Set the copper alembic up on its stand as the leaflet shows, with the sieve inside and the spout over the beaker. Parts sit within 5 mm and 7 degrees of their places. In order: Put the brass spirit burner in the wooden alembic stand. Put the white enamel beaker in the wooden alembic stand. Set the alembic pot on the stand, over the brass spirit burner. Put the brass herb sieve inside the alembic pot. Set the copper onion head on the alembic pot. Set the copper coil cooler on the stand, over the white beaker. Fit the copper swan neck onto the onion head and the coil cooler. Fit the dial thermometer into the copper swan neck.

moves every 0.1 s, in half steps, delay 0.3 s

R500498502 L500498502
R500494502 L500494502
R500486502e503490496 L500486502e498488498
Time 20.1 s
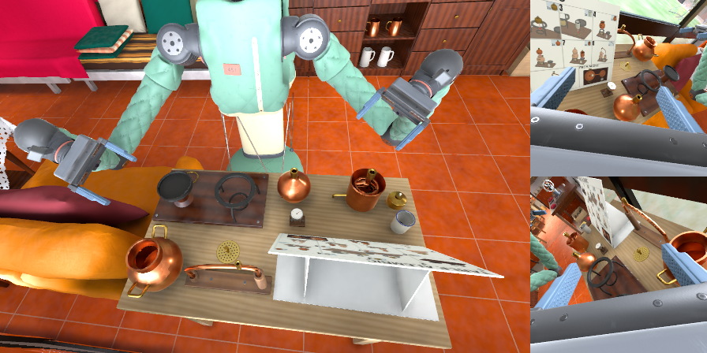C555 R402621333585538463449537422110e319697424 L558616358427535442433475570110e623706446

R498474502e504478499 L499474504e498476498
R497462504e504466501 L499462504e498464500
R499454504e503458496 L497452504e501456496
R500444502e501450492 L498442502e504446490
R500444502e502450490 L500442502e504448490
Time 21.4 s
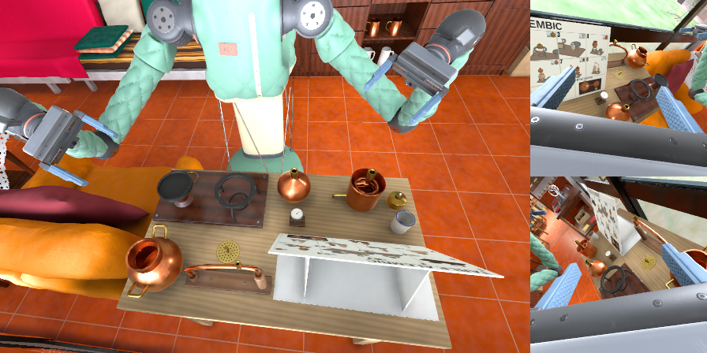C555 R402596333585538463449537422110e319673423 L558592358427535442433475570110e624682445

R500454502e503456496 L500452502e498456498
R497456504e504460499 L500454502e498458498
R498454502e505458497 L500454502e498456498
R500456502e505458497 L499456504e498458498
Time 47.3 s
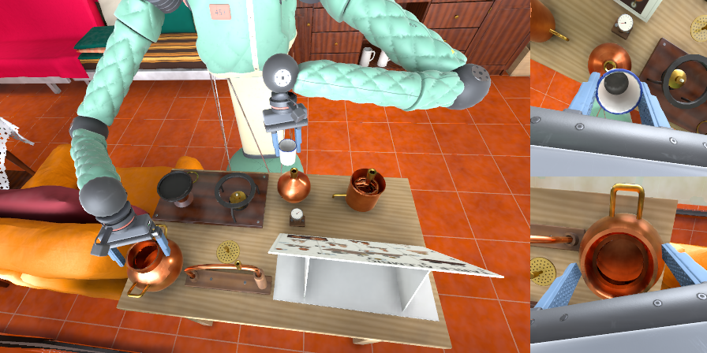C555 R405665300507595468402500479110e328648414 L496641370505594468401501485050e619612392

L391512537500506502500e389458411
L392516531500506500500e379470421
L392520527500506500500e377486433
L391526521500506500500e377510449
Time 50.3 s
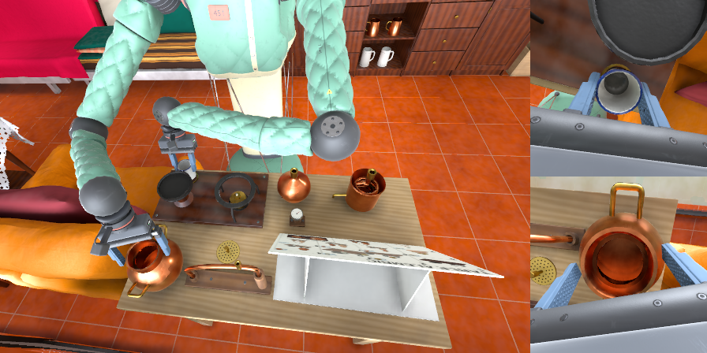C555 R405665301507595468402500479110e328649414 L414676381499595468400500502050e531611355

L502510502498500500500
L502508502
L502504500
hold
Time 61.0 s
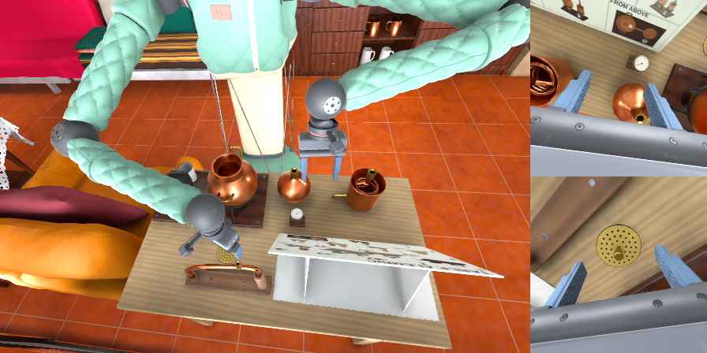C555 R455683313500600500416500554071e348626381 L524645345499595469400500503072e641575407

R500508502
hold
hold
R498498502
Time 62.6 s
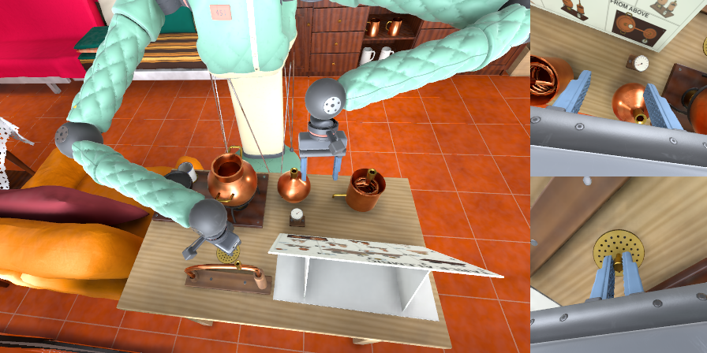C555 R455688313500600500416500554013e348627381 L524645345499595469400500503072e641575407

R498402502500476500500 L464496561500530500500
R498392502500472500500 L461496567500536498500
R498390502500472500500 L464498561502538498500e497502493
R499388504502470500500 L467506551502536500500e495500493
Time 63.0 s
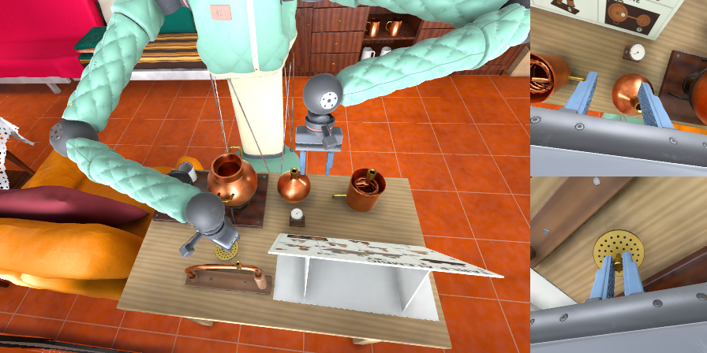C555 R455676313500600499412500547013e346621379 L520644353495595470401500516056e641575408

R500390510502470500500 L470526538502524500500e488510484
R501390518500468500500 L472542524500512500500
R503398533500466498500 L480542509
R506404550500464500500e492446487 L490530500500502500500
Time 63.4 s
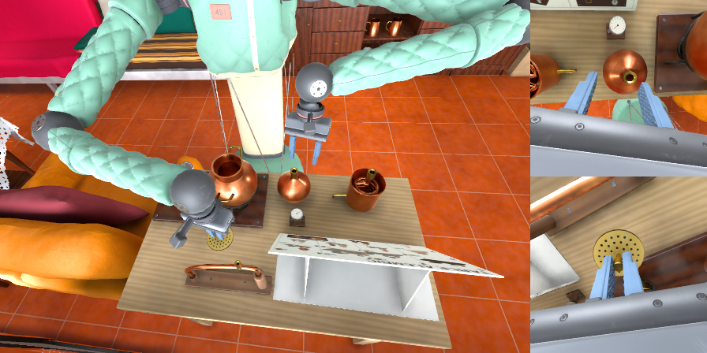C555 R455651314500600500403500525013e345610375 L512647365488596473409500542056e640576406

R509418570500464500500e486426488 L496514499
R512430585500466500500e485434491 L498502502
R513450595502470500500e488466498
R515466604502470500500e494484499
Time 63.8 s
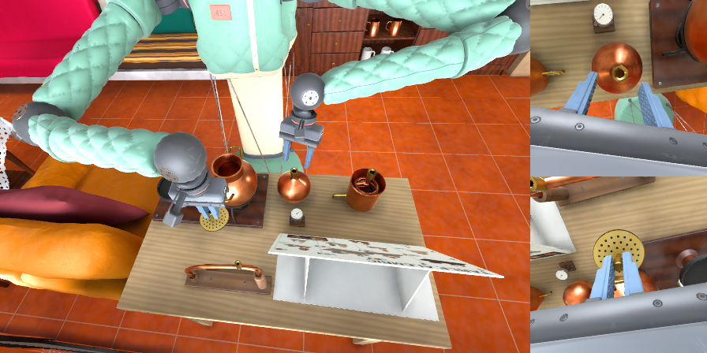C555 R456634321500600499400500503013e342597373 L510654365487596474410500544056e638580404

R515474606502470500500e488460498 L498498500
R514482600502472498500e494458497
R511502581502474498500
R507526556502478500500
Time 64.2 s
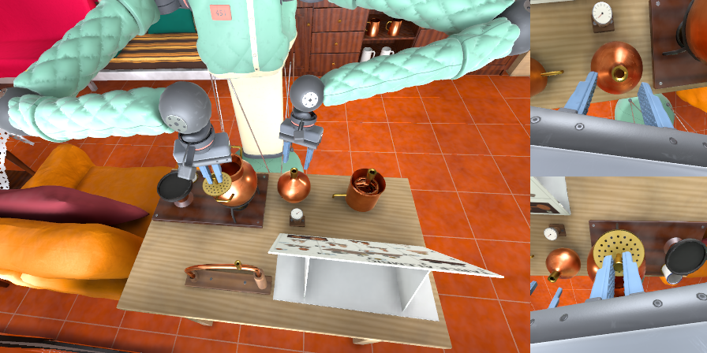C555 R459625340500600499402500481013e339589372 L510654366487596474410500544056e638580404

R501534529500486500500
R500530512500492500500
R498516502
hold
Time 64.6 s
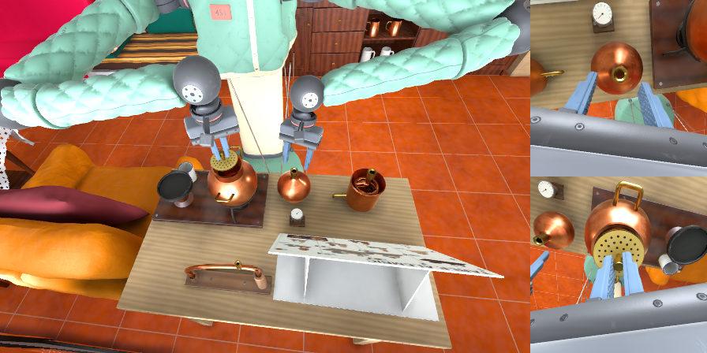C555 R461627354500600500407500464013e338588373 L510654365487596474410500544056e638580404

R500496502
R499496504
hold
hold
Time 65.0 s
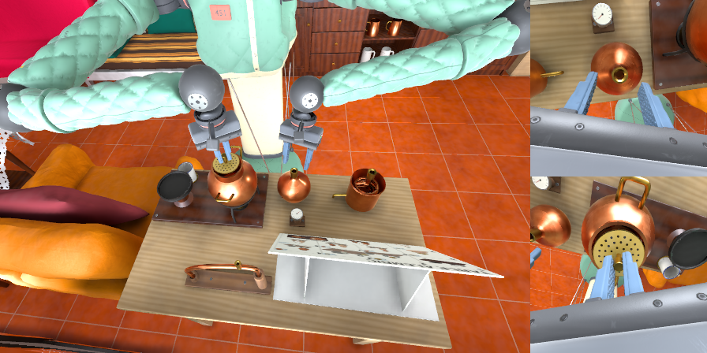C555 R461630355500600500407500462013e338589373 L510654365487596474410500544056e638580404

R498500502
R498504502
R498508502498502498500
R498510502
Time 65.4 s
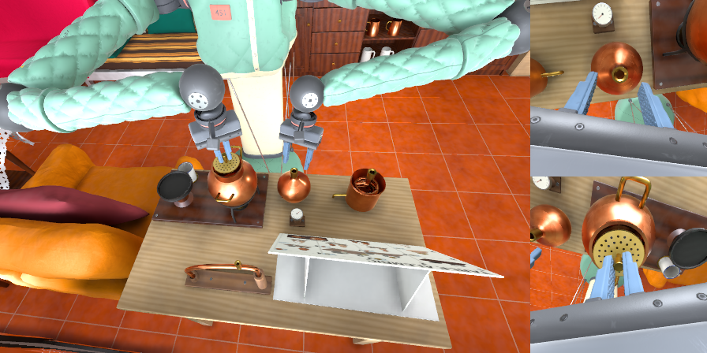C555 R461630355500600500407500462013e338589373 L510654365487596474410500544056e638580404

R497510504
R497510504
R498510502
R498510502
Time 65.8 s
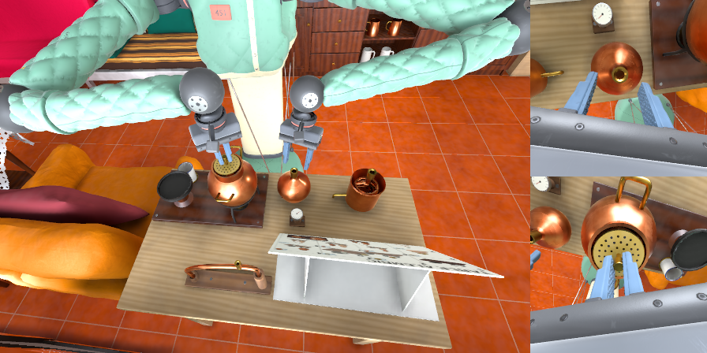C555 R461632355501600499407500463013e337591374 L510654365487596474410500544056e638580404

R500508502
R499508504
R497508504
R498510502
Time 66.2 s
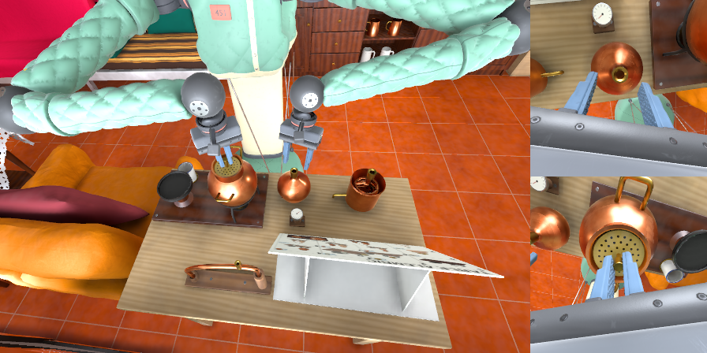C555 R461635355501600499407500463013e337592374 L510654365487596474410500544056e638580404

R498510502
R500510502
R500508502
R500506502
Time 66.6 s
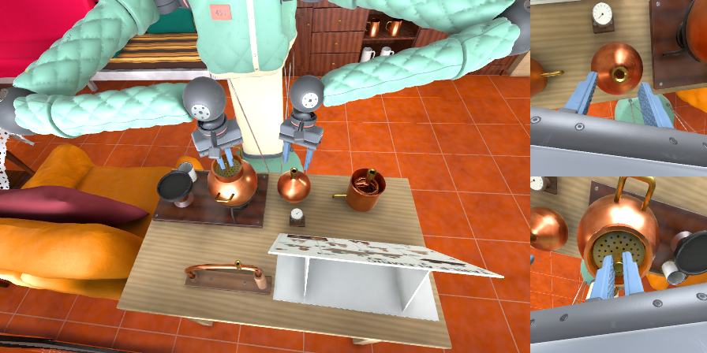C555 R461638355501600499407500463013e337594375 L510654365487596474410500544056e638580404

hold
R498496502
hold
hold
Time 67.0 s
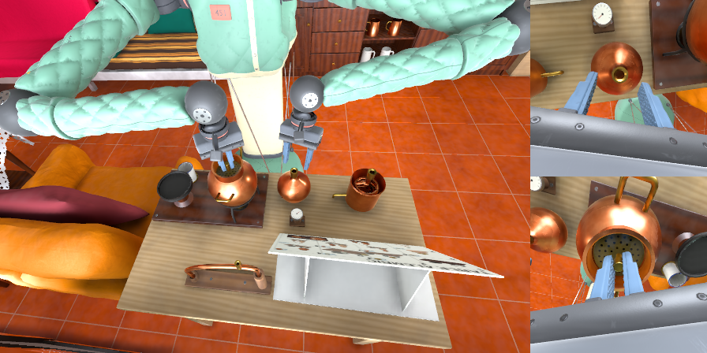C555 R461639355501600499407500463013e337595375 L510654365487596474410500544056e638580404

R497498504
hold
hold
R500498502500500500521
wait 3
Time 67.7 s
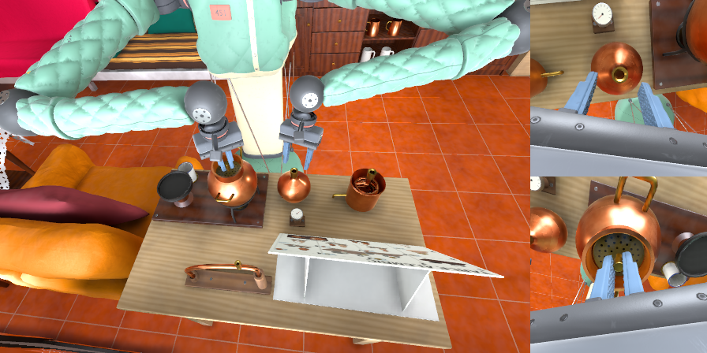C555 R461639355501600499407500463013e337595375 L510654365487596474410500544056e638580404

R497496504
hold
hold
R498498502
hold
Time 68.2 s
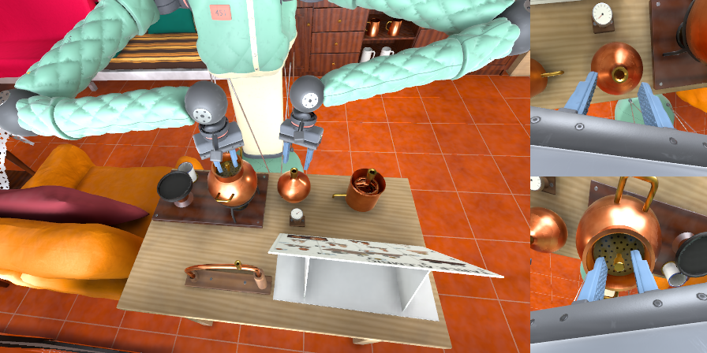C555 R461639355501600499407500463034e337595375 L510654365487596474410500544056e638580404

hold
L496506499
L492518497498500500500
L491532492
L491542490
L493536493
L495528495
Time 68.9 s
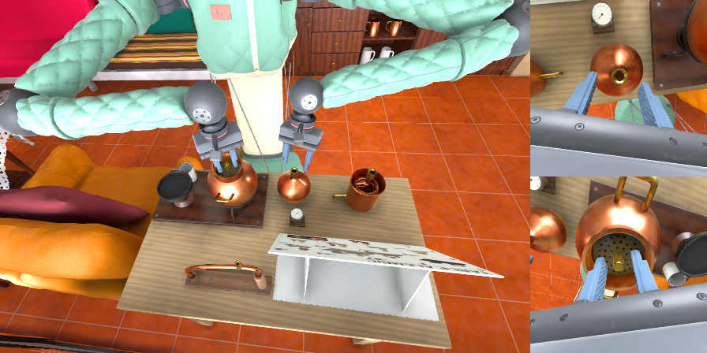C555 R461639355501600499407500463034e337595375 L509656364487595473410500544056e637582403

L496514497
hold
hold
L498496502500500500460
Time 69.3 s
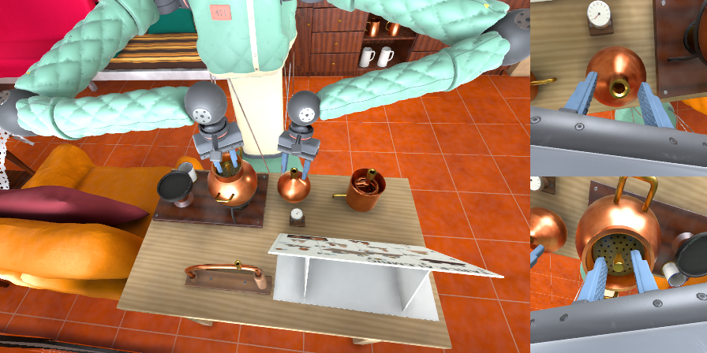C555 R461639355501600499407500463034e337595375 L508664362487595473410500544056e636586402

L498498502500500500460
L498498502500500500464
hold
hold
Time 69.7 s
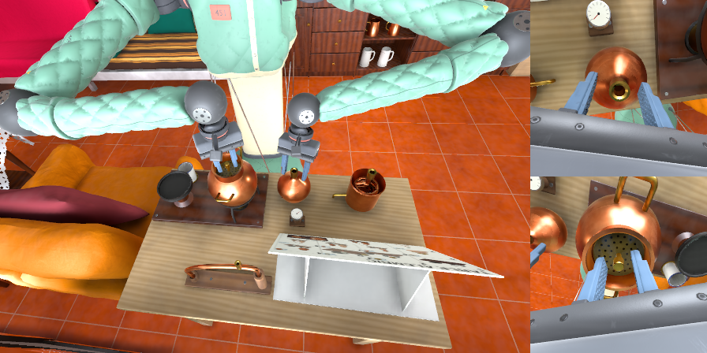C555 R461639355501600499407500463034e337595375 L508664362487595473410500544028e636586402

hold
R500486502 L498486502e497490493
R498472502 L498470502e499482494
R498446502498502500500 L498442502e503472496
R494426497494504499500 L497418504e504464499
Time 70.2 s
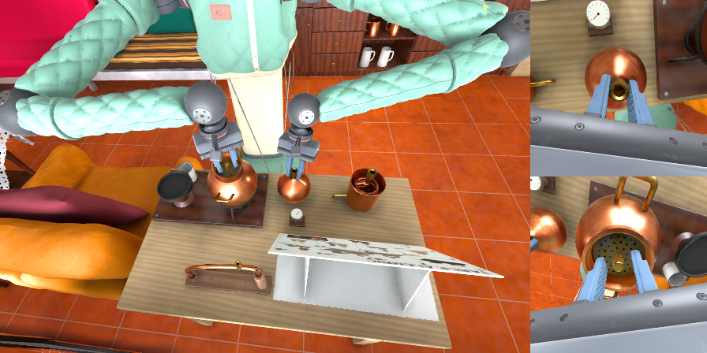C555 R461639355501600499407500463034e337594375 L508664362487595473410500544023e636585402

R479416478490508498500 L497398504e508458501
R458422457488512496500 L497392504e502452498
R443430438488512496500 L494386501e503448496
R438438431488512498500 L486386498e496448489
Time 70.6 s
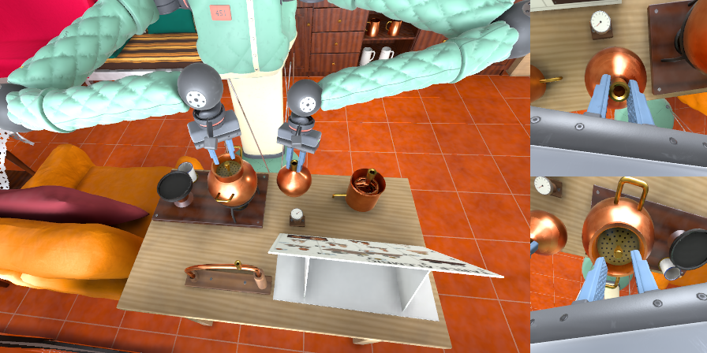C555 R460626353501600496406499466034e336587374 L508650362487595473410500544023e637578402

R439442429486512498500 L478390496
R439442429486512498500 L470392497
R437438427486512498500 L454396495e463450455
R438440431486512498500 L440406492
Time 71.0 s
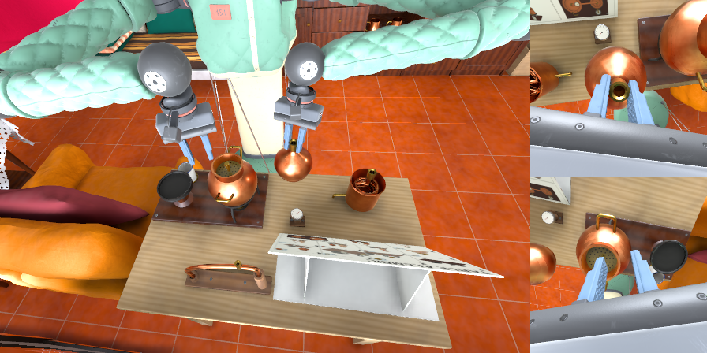C555 R447611337503599486403499475034e327580379 L505625362487596473410500544023e636567400

R437438429486512498500 L423420487
R436440431486512498500 L409432485
R437440429486512498500 L401450484e408468418
R437440429486512498500 L395460485e402472419
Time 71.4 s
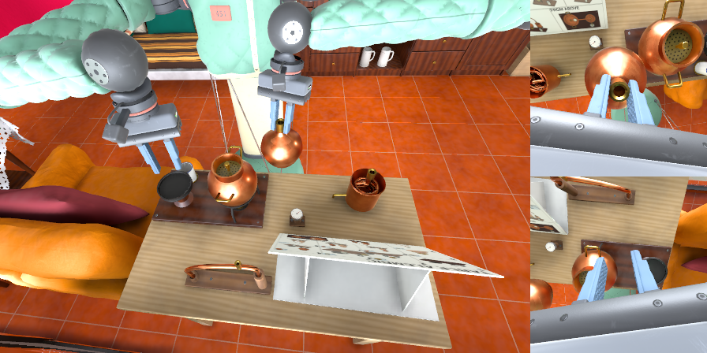C555 R434599322503597477401499483034e321574383 L493607360487596473410500544023e626557390

R444442436488512498500 L395470485e397478424
R450452447488510498500 L399478486e400490431
R465464464492506499500 L417502488e418506446
R480472476494504499500 L438522494e438520459
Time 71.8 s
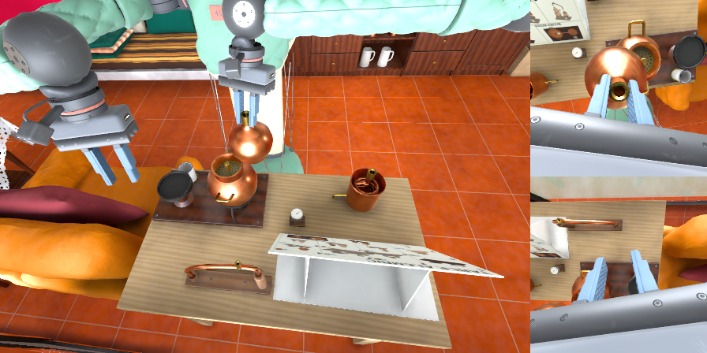C555 R422588308502595469400499492034e317569387 L472600356488596473410500544023e606550374

R495488491 L472532499e471528479
L496524501500498502500e493524493
L506514503e502518498
L504502503e500512498
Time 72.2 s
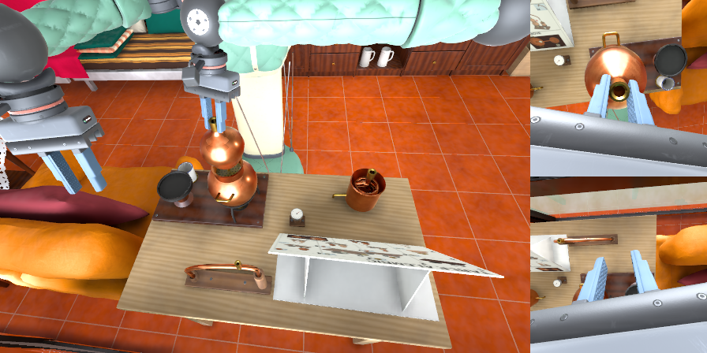C555 R417584303502594466400500494034e315567388 L460605354487595473410500544023e593551365

Le500506498
hold
hold
hold
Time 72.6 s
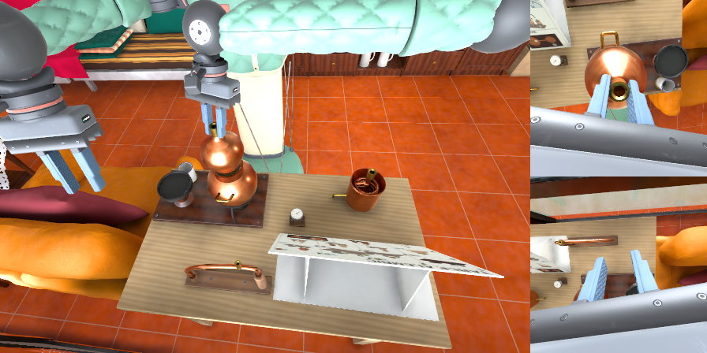C555 R418584303502594465400500494034e315567388 L461606354487595473410500543023e593553365

R506496503 L506496503
R510496502 L508496501
hold
hold
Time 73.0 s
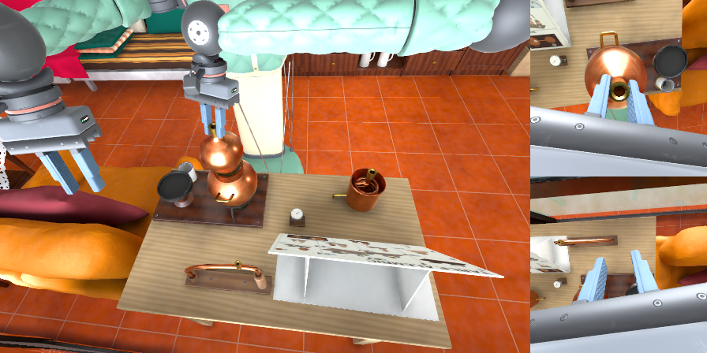C555 R418584303502594465400500494034e315567388 L461606354487595473410500543023e593553365

hold
L501496504
L501500504498502500500
L501504504
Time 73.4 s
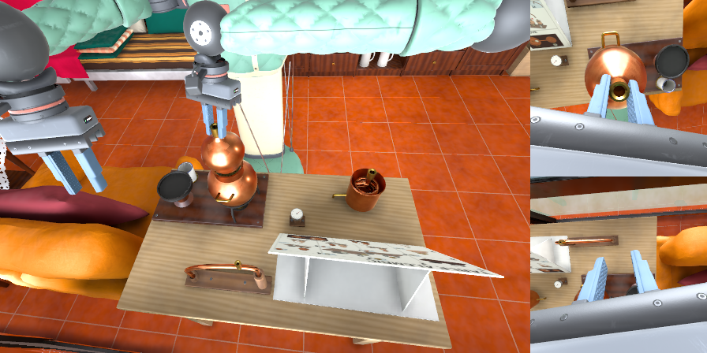C555 R418584303502594465400500494034e316567388 L461607354487595473410500543023e594553365

L501508504
L501508504
L502508502
L502508502
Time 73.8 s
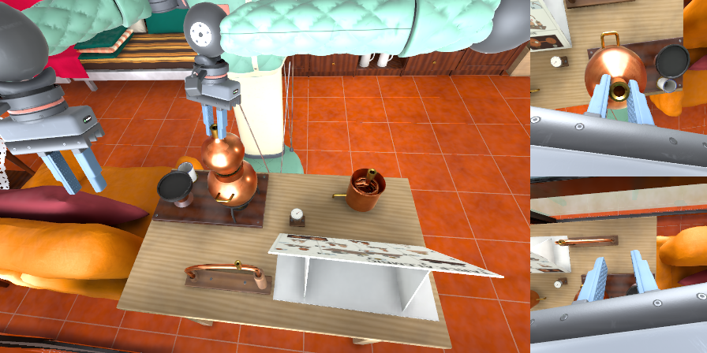C555 R418584303502594465400500494034e316567388 L461608354487595473410500544023e593554365

L502508502
L501508504
L501508504
L501506504
